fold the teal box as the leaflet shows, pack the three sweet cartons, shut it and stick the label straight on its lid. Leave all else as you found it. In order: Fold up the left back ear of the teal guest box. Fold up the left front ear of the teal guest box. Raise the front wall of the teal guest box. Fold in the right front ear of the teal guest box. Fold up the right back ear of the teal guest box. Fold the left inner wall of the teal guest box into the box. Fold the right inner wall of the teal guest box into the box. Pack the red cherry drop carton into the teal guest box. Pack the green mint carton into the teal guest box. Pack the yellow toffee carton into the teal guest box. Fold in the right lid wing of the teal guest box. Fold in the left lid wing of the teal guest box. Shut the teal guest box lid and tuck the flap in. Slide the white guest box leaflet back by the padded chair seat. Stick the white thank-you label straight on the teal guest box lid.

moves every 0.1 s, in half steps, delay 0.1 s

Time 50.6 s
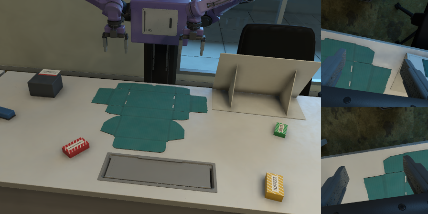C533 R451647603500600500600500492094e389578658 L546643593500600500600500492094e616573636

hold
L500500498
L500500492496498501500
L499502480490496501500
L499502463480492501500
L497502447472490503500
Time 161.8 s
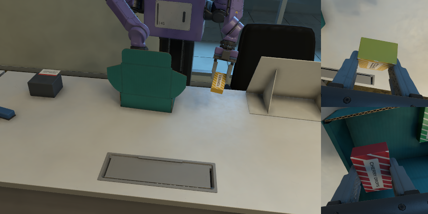C533 R481663549495597475599501484049e439571623 L571645530483592464597509475051e591543615

R500576500e509536479 L470524520501508506500
R500566502 L471524518501510506500
R500554502 L471524518501510506500
R498540500 L471520518503508505500
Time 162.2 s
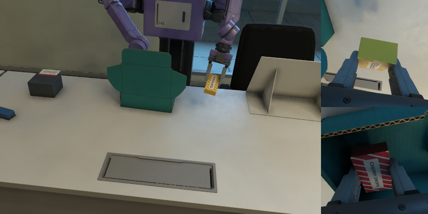C533 R481678549496597475599500484049e441579618 L564650533477592467594513470051e594544613

R500524500 L479514514
R500510500
hold
hold
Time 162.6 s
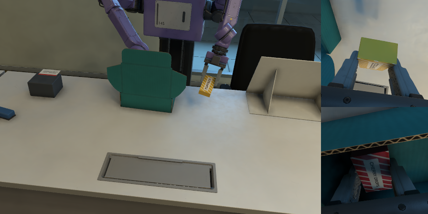C533 R481683549496597474599500484049e442580617 L561652535475592469593515468051e594545612

hold
Le524504496
Le544510495
Le558516493
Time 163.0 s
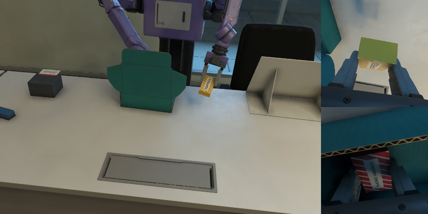C533 R481683549496597474599500484049e442580617 L561652536475592469593515468051e595545612

Le560520493
L500500500e562524492
Le564530492
L500500502e568536493
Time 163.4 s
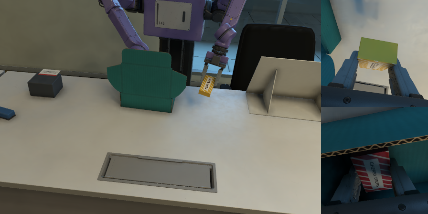C533 R481683549496597474599500484049e442580617 L561652536475592469593515468051e605548610

Le572544492
Le576552491
L500500500e576562491
Le576572491
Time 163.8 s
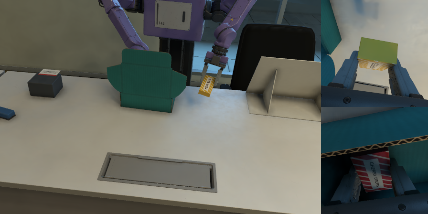C533 R481683549496597474599500484049e442580617 L561652536475592469593515467051e617556609

Le574582490
Le570590491
L500498500e560590493
Le550592494
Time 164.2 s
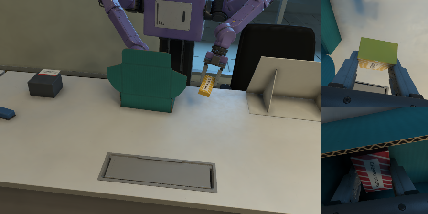C533 R481683549496597474599500484049e442580617 L561652536475592469593515467051e630569607

Le540590494
Le532584496
Le524580496
Le518572498
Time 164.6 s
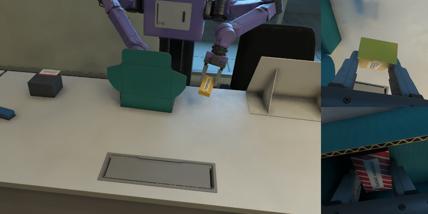C533 R481683549496597475599500484049e442580617 L561652536475592469593515468051e639589605

L500498500
hold
hold
Le502506501
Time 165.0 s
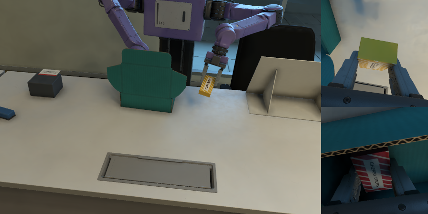C533 R481683549496597474599500484049e442580617 L561652536475592469594515468051e640594605

hold
L500500500
R500500500500500500507 L490500502498500500500
L456500507492498500500
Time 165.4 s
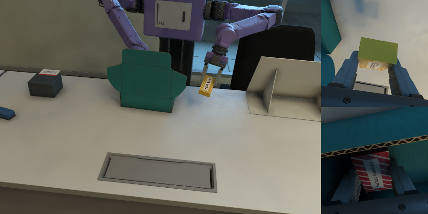C533 R481683549496597474599500484049e442580617 L561652536475592469593515468051e640595605

R500490500 L421500514487494497500
R498464500 L397500518483492496500e446484452
R498436500 L392500521483490496500
R499410504e482456527 L394500521481490499500
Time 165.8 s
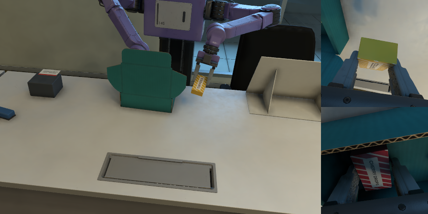C533 R481679549496597474599500484056e441577618 L548653538477589461595511470051e632592598

R496402507500498500500e477454533 L394500523481492499500
R477406506502492501500e462466537 L396500520481492499500
R451422500504482501500 L394500521483492498500
R418444492507472502500 L393502519483490498500
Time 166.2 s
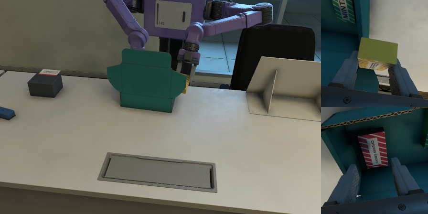C533 R480665550496597474599500486056e438571623 L532653541481585451596507474051e621589591

R398458487507466502500 L391500519483490498500e388486465
R384468484507462502500 L394500521483492498500e383490472
R384470484507462502503 L396502520483492498500e385494480
R387470485507460502500 L405508518483492498500e387498487
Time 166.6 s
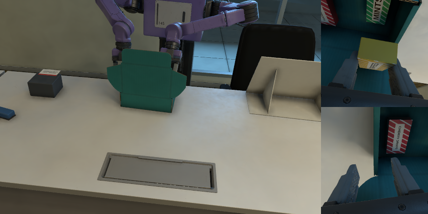C533 R461655547500598478600501508058e423574631 L510653545486579441598503480051e596586584

R395470485507460502500 L420520512485494498500e401510492
R405470485507460502500 L451542500e433524494
R419468483507460504500 L475562492e461536493
R438468483507460504500 L494574485498500500500e478542493
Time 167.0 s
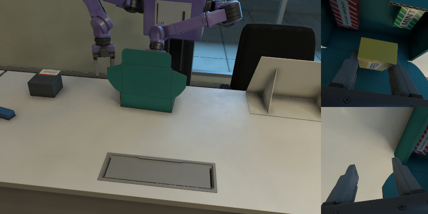C533 R444650545504598482596502529059e418578633 L498657547489575435599500483051e583588583

R456466482507458504500 L498576484e484544494
R473466484507458504500 L501566487
R488466485507458502500 L500552494
R506466484507458502500 L501538498
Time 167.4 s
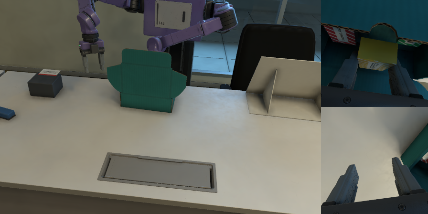C533 R435644542506599489583502555059e420581631 L497671544489574434599499483051e579596582

R527466483507458502500 L502532500
R545464482507458504500 L502530500
R560466483507456504500 L500528502
R568464483507456504500
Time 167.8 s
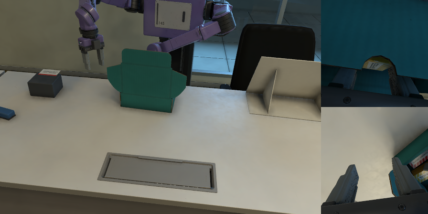C533 R439638539506600495566500575059e427581624 L497677544489574434599500483051e578599582

R572464484507456502500
R572464484507456502500 L500502500
R564470484507462502500
R543482489505474503500
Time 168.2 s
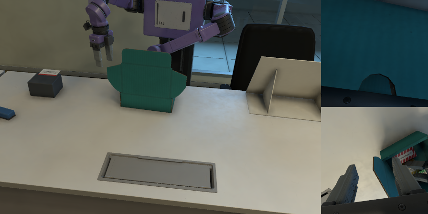C533 R450632536506600500546497589059e436581619 L497678544489574434599500483052e578599582

R519492495
hold
hold
L500500500500500500508
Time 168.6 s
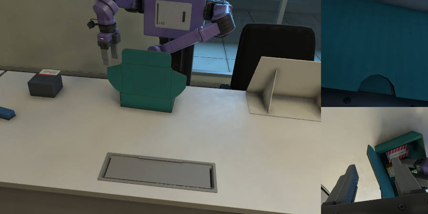C533 R456630535504600503536496593059e443581616 L497679544489574434599500483051e578599582

hold
hold
hold
L500492500
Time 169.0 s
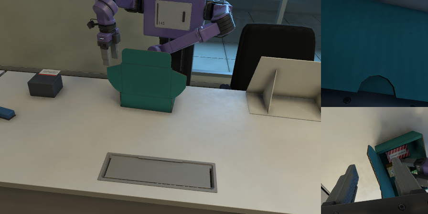C533 R456630535504600503536496593059e442581616 L497679544489574434599500483059e578599582

L500472500e510492499
L500448500
L501428504
L502416508
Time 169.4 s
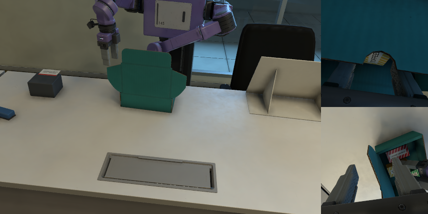C533 R456630535504600503536496593059e442581616 L497673544488574434599500483059e579598582

L501404518501504498500e520446507
L498398532502512493505e525442510
L495398547503522489500e526444512
L493400555502530485504e524444514
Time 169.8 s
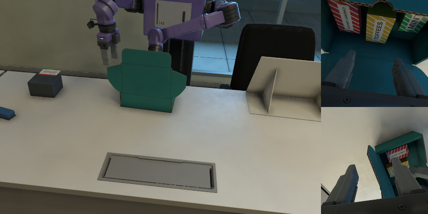C533 R456630535504600503536496593059e442581616 L497656548487575435598498479064e583588583

L493402562502534483500e523446517
L491402562501536481504e521448517
Re496506499 L492402564501538481500e519450520
L491402562504538483504e518454520
